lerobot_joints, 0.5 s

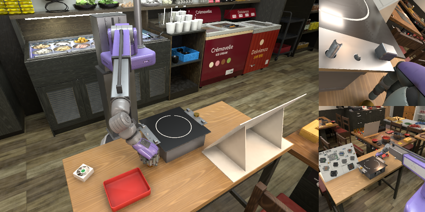R joints 27 77 269 37 -66 -82, 780 -253 21, 2 -3 -100, 74 67 0, 17, tips 15 22 121, 15 73 123, 6 35 83, -8 30 75, -18 31 67. Torso joints 706. Base. Camera 1265 -534 668, -70 47 -54, 56 83 0
{"j1.pos": 27.1, "j2.pos": 77.4, "j3.pos": 269.2, "j4.pos": 37.3, "j5.pos": -65.7, "j6.pos": -82.0, "grip.pos": 18, "thumb_x.pos": 14.7, "thumb_y.pos": 22.3, "thumb_z.pos": 121.4, "index_x.pos": 15.3, "index_y.pos": 72.8, "index_z.pos": 122.9, "middle_x.pos": 6.2, "middle_y.pos": 34.9, "middle_z.pos": 82.8, "ring_x.pos": -8.3, "ring_y.pos": 30.0, "ring_z.pos": 74.6, "little_x.pos": -17.9, "little_y.pos": 31.1, "little_z.pos": 66.6, "t1.pos": 706.2, "forward.pos": 0.0, "left.pos": 0.0, "turn_left.pos": 0.0}

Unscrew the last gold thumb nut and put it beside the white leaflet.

{"j1.pos": 25.0, "j2.pos": 84.8, "j3.pos": 221.8, "j4.pos": 32.4, "j5.pos": -64.5, "j6.pos": -65.8, "grip.pos": 19, "thumb_x.pos": 14.7, "thumb_y.pos": 22.3, "thumb_z.pos": 122.3, "index_x.pos": 15.2, "index_y.pos": 72.3, "index_z.pos": 122.8, "middle_x.pos": 6.3, "middle_y.pos": 36.4, "middle_z.pos": 86.6, "ring_x.pos": -9.0, "ring_y.pos": 30.5, "ring_z.pos": 77.0, "little_x.pos": -17.9, "little_y.pos": 32.6, "little_z.pos": 69.8, "t1.pos": 706.2, "forward.pos": 0.0, "left.pos": 0.0, "turn_left.pos": 0.0}
